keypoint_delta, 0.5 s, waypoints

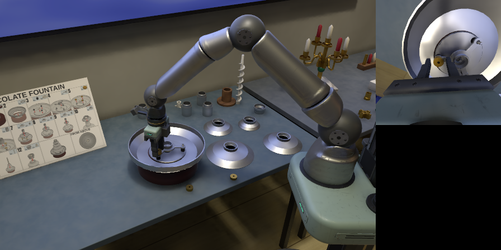R -102 755 997, 0 100 0, 36 0 93, 38. Base. Camera 874, 0 54 84, 100 -1 0

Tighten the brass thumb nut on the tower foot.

R500500502559499508440500487 B500500500
